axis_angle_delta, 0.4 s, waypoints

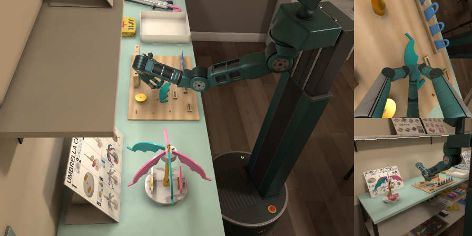R 465 -326 61, -59 -4 -81, -34 92 21, 0, tips 0 -6 151, 5 3 152, -5 3 152. Base. Camera 881 903 1183, -27 -64 -72, -94 32 7

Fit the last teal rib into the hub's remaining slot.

position: 0.3 -0.1 0.5; rotation: -0.13 -0.99 0.08 0.6; gripper: 3.6; thumb: 0.0 2.2 -1.5; index: -2.8 -1.6 -2.4; middle: 2.9 -1.7 -2.5
base: 0.0 0.0 0.0
